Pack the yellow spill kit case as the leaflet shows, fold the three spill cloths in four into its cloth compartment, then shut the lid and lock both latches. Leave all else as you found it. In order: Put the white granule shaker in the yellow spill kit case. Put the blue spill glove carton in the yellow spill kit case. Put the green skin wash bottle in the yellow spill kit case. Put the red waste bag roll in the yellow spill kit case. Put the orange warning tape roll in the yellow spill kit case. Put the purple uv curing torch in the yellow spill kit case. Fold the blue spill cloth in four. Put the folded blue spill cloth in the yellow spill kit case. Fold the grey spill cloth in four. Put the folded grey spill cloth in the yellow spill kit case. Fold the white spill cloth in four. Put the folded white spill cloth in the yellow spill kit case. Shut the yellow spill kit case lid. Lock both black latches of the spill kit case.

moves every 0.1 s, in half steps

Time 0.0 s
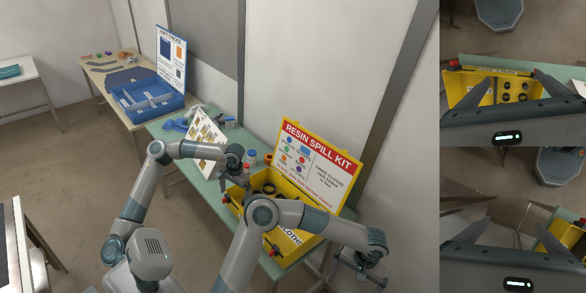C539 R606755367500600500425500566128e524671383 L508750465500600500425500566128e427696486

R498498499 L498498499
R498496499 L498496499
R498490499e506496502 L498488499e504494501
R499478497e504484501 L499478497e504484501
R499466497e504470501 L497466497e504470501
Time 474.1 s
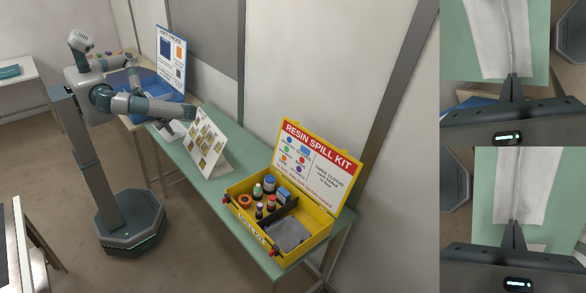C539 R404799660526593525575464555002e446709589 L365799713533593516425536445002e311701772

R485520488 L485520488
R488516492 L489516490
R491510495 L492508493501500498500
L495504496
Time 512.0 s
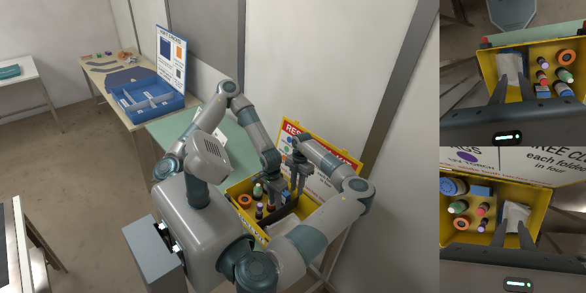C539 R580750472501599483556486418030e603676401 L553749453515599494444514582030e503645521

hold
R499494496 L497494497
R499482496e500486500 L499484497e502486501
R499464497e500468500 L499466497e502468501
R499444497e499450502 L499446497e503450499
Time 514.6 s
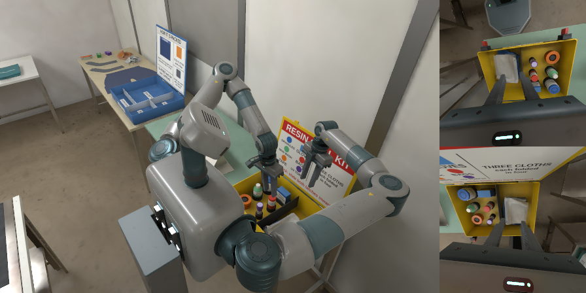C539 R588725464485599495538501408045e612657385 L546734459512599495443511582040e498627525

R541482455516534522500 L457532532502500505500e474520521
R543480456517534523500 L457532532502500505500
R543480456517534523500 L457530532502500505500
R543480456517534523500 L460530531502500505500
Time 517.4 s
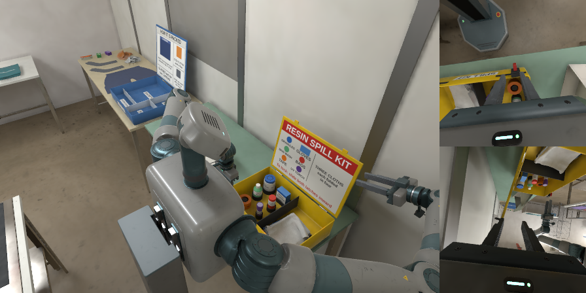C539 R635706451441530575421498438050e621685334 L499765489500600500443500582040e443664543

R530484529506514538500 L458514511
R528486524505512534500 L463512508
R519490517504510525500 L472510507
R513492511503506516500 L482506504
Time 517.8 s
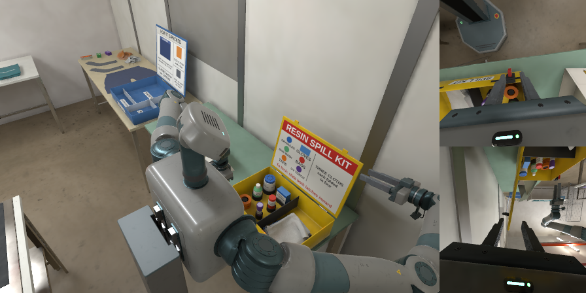C539 R640705456441517579419485443050e620689340 L493767491500600500443500582040e435666542

R504494506501504509500
hold
hold
hold
hold
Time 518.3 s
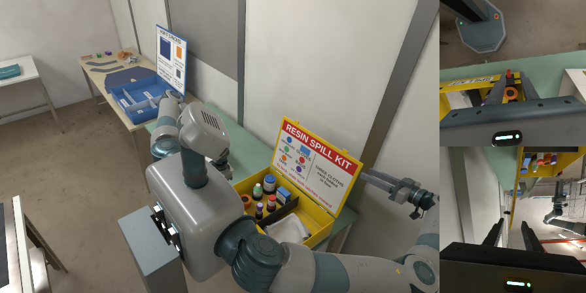C539 R641704456442515580419483444050e619690342 L493768491500600500443500582040e434666542

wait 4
R492500504500500500472
R488500511
R481502525
R476504534
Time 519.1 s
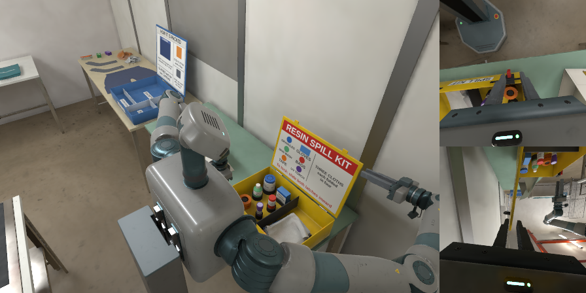C539 R639705458442515580419483444022e619690342 L493768491500600500443500582040e434666542

R472506543
R470506543
R475504536
R481502525
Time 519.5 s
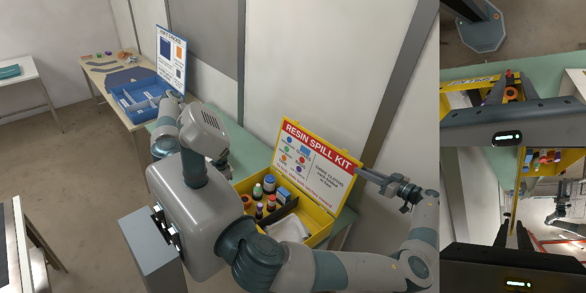C539 R635706465442515580419482444022e619691346 L493768491500600500443500582040e434666542

hold
R494498504
R498498499
hold
hold
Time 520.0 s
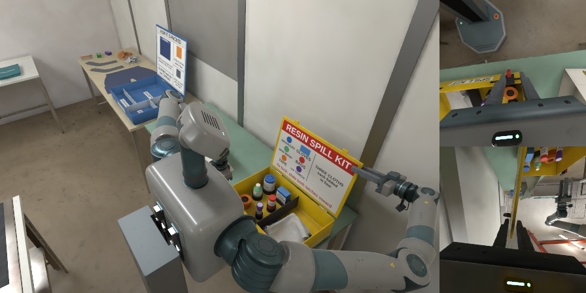C539 R634706467442515580419482444022e618692347 L493768491500600500443500582040e434666542

R497498497500500500488
hold
hold
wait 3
R496496494501500498500
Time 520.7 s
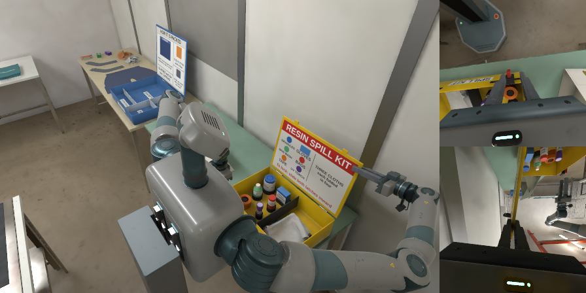C539 R634706467442515580419482444009e618692347 L493768491500600500443500582040e434666542

R490494492504500495500
R482492485505500491500
R474492478508500488500
R465492473509500486500 L497498497
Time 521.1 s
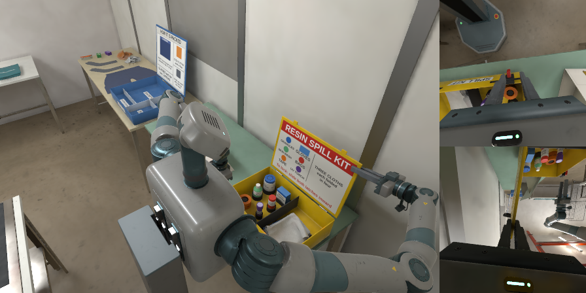C539 R632706466443516580418487444010e619692343 L493768491500600500443500582040e434666542

R462492470512500485500
R459494471512498485500
R463496472509498486500
R471496479508500490500
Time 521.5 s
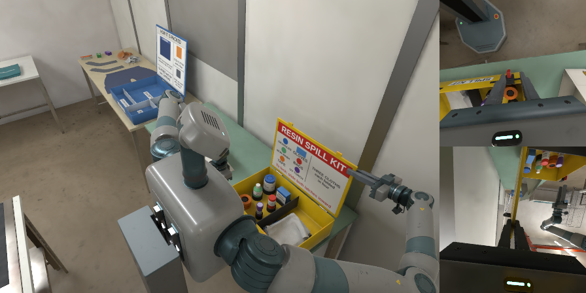C539 R626705462444516581418497444010e618694334 L493768491500600500443500582040e434666542

R480498485505500493500
R489498490
hold
hold
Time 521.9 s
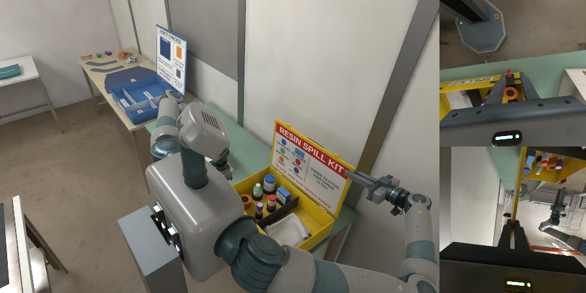C539 R624705460444516582417501444010e618695331 L493768491500600500443500582040e434666542

hold
R494498494503500497500
R487498489504500495500
R473498480508500490500
R460500474509498486500
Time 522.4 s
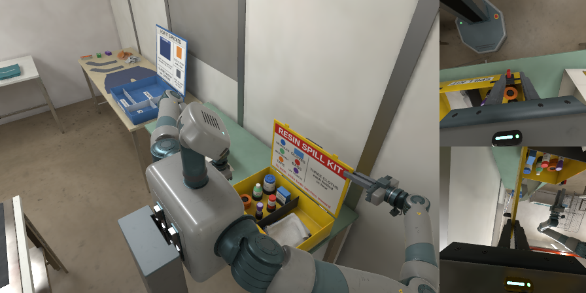C539 R621705458445516582417505444010e617695329 L493768491500600500443500582040e434666542

R447504463514498479500
R437506457517498476500
R428512450520500473500
R425516447521500471500
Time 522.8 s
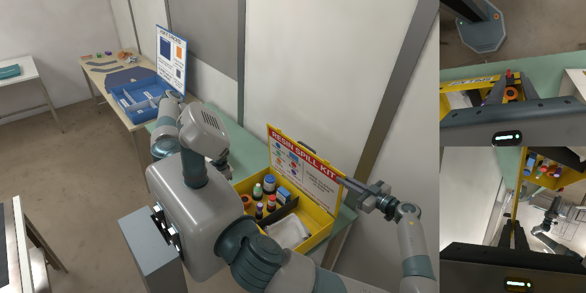C539 R611707452447515583419521445010e615698318 L493768491500600500443500582040e434666542

R423522446521500469500
R425526449521498469500
R427532449521498469500
R428536452521498469500
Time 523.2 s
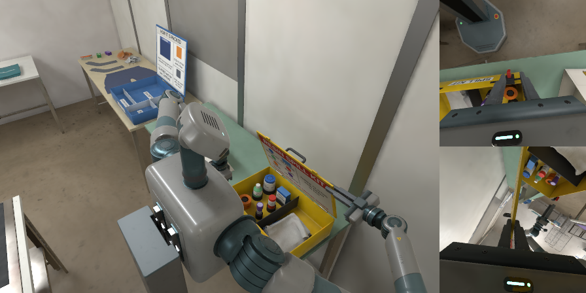C539 R599711443449514585425542448009e610702306 L493768491500600500443500582040e434666542

R430540452521500469500
R430544452521498469500
R433548454521500469500
R435554456521498469500
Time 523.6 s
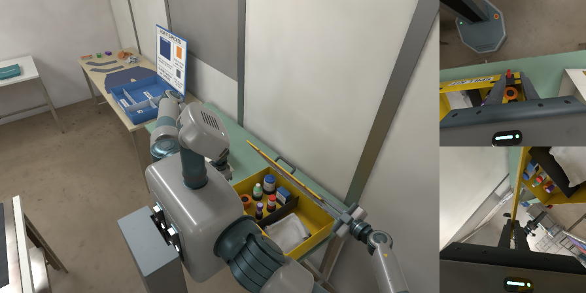C539 R589719436452513587434560455009e603707295 L493768491500600500443500582040e434666542

R440558458521500469500
R442562461521498469500
R445564464521500469500
R447568465521500469500
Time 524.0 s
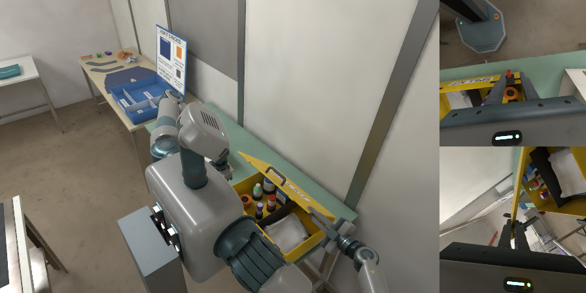C539 R579729430454511588446576463009e594714288 L493768491500600500443500582040e434666542

R450572468521500469500
R454574469521500469500
R457576472521500469500
R460580474521500469500
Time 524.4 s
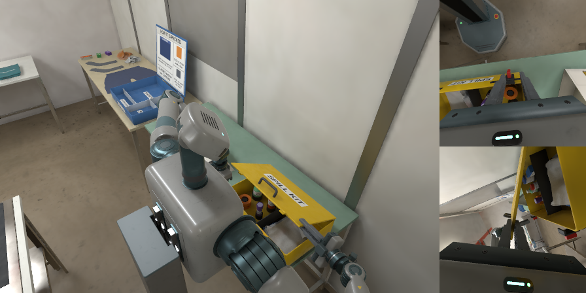C539 R572742425456508589461588473009e584723283 L493768491500600500443500582040e434666542

R465580477521500469500
R469580479521498469500
R474574483518500472500
R479570486517500474500
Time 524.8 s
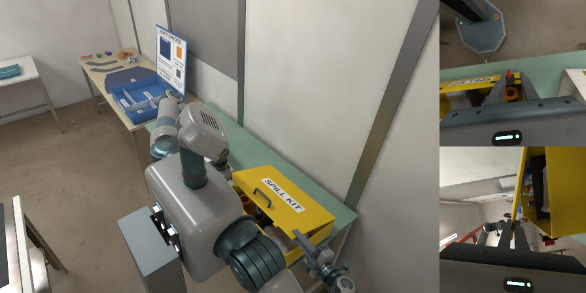C539 R567755422456504590476596484010e572733282 L493768491500600500443500582040e434666542

R482562490514500477500
R486556491514500479500
R490548492512500483500
R491542495509500486500
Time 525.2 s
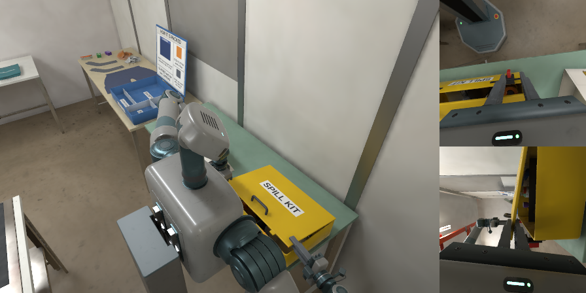C539 R565764420457502590487599491010e564739283 L493768491500600500443500582040e434666542

R493534495508500488500
R495526496506500489500
R497518497505500493500
R496512499504500495500
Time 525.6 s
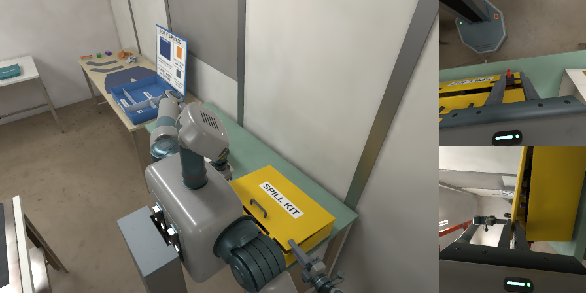C539 R565769420457501590492600495010e561742285 L493768491500600500443500582040e434666542

R498506499
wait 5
R500496500
hold
hold
R501500498
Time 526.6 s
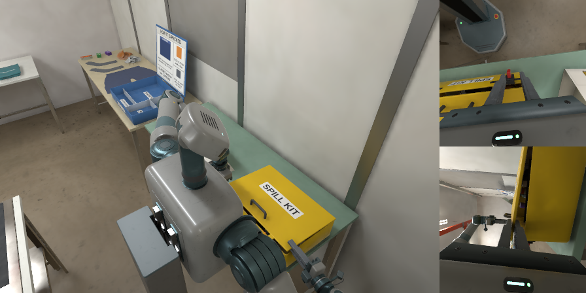C539 R565769420457501590493600495010e560743285 L493768491500600500443500582040e434666542

R502502494
R503506491503500497500
R505510487
R506510483503500497500
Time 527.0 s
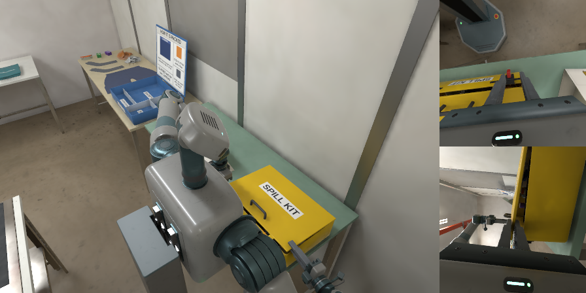C539 R565770419457501590494600496010e560743285 L493768491500600500443500582040e434666542

R508508482501500496500
R508506482
R510502482
R511500481
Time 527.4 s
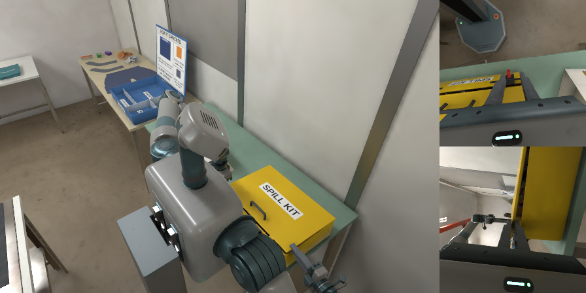C539 R567772417457501590496600497010e559743285 L493768491500600500443500582040e434666542

R513500475
R516500467
R516500461
R514498465
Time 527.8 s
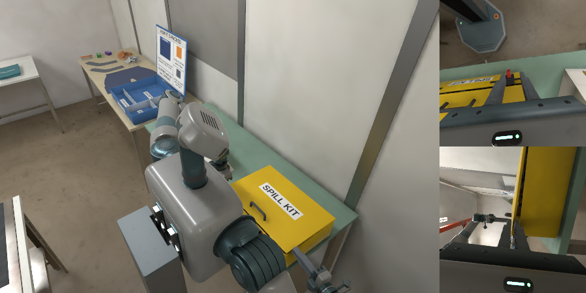C539 R569772412457501590496600497009e560741282 L493768491500600500443500582040e434666542

R509498474
R505498485
hold
hold
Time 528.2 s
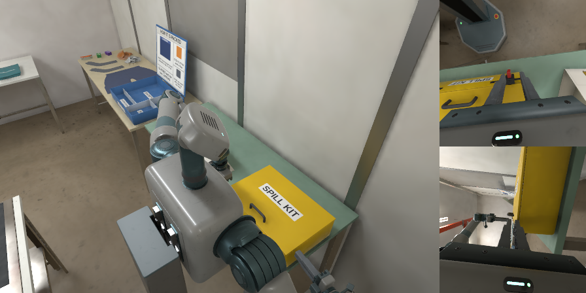C539 R571772409457501590496600497009e560740280 L493768491500600500443500582040e434666542

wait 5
R499500497
hold
hold
R496498499499500497517 L498500499500500500497
R494496500496500494500
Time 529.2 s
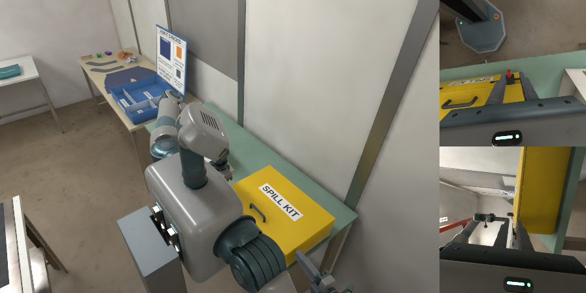C539 R571772409457502590496600497026e560740280 L493768491500600500443500582037e434666542

R489494501487498489500 L499500497
R487492502479496486500 L499500496
R482490502472492482500
R482490502467492480500 L501502496502502501500
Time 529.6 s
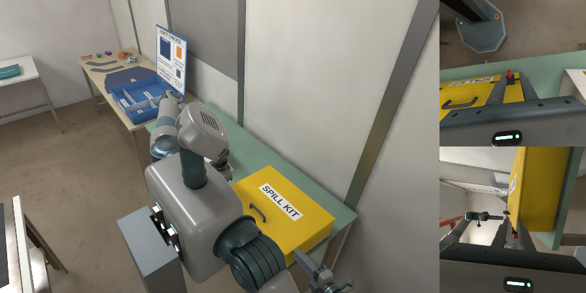C539 R569771410455515588504599485026e565734277 L493768491500600500443500582037e435666542

R480488502464492477500 L501502496
R481488500464492477500 L501502496
R479486499464492475500 L501502496
R480486497464490475500 L499502496
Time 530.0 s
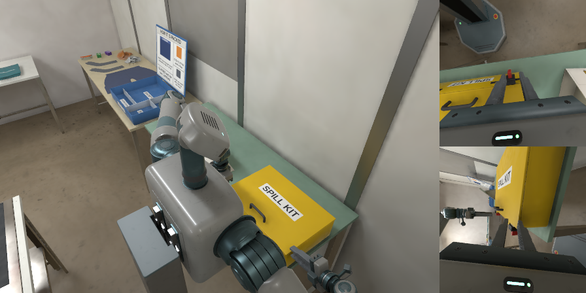C539 R566769410455539580519592465026e578722275 L493769490500600501444499583037e436667542

R480486497464490475500 L499502496
R482486498464490477500 L499502496
R482488498464492477500 L500502494
R484488499464492477511 L502502494500502500500
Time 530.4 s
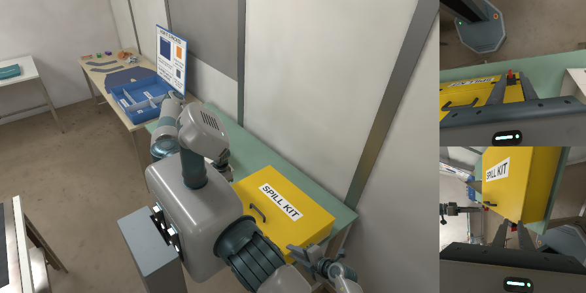C539 R562767410457560567533580449026e589714279 L494769490500600501444499583037e437667542

R481492500462494474500 L501502496
R480494502462496474500 L499502496
R476500502462498474500 L499504496
R471502505464500475500 L499504496
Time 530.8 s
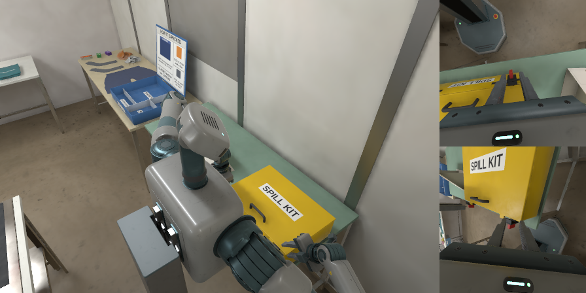C539 R559767410466579552545562435037e594716290 L494770489500600501445499583037e438667542

R466506505465502473500 L499504496
R466508507465502473500 L501504496
R466508507463502472500
R466508507463502472500 L501504496
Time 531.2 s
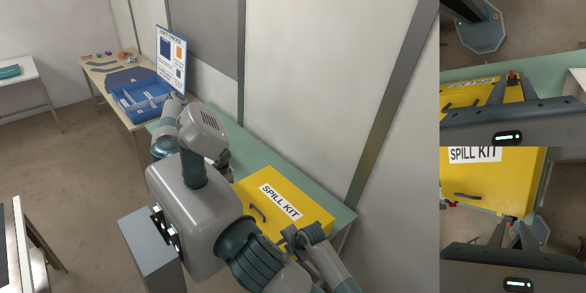C539 R554768411479591535552540424037e597724308 L494771489500600501445499583037e439668542

R464506507463502472500
R465506505466502471500 L499504496
R465506505466502471500e499518661 L499504496
R467508503465502473500e505498656 L499506496
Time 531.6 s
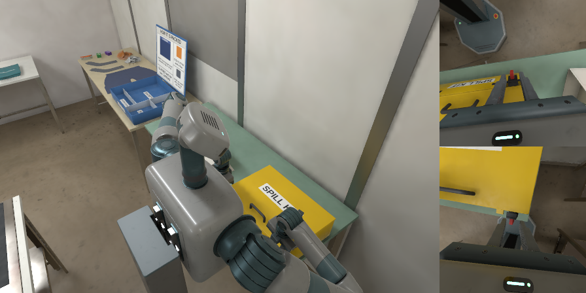C539 R548770413495599516555516418037e597730333 L494772489500600501445499583037e440669542

R473518503470502477500e509482632 L499514496
R480528502478502484500e511476597 L501524496
R489542501487500489500e514476551 L499536496
R494548498e520474522 L501542496e499538497
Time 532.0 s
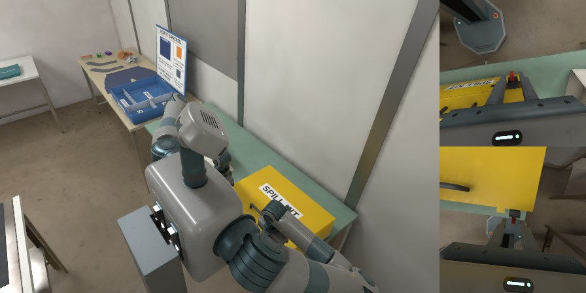C539 R545775414505600504555500417037e598728351 L495776489500600501445499583037e441671542

R499550496498500499500e521472505 L499542496
R499546496e523472502 L499538496
R499536497e515480499 L499528497
R499524497 L501518498
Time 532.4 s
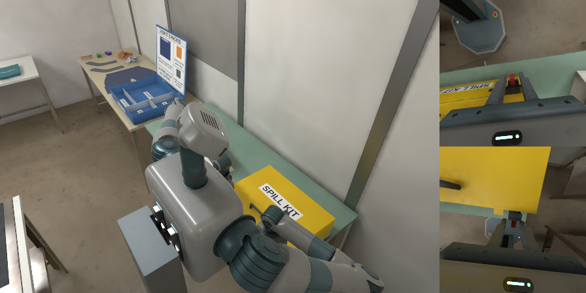C539 R545782414505600503555500417037e601723352 L495782488500600501445499583037e442676542

R499512497 L501510498
hold
hold
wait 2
L499498497
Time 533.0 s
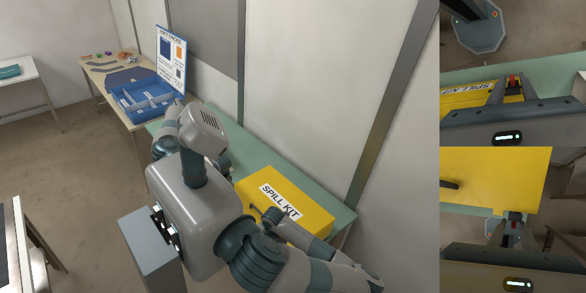C539 R545783414505600503555500417037e601723352 L495783488500600501445499583037e442677541

R499498497500500500463 L499498497500500500463
hold
hold
hold
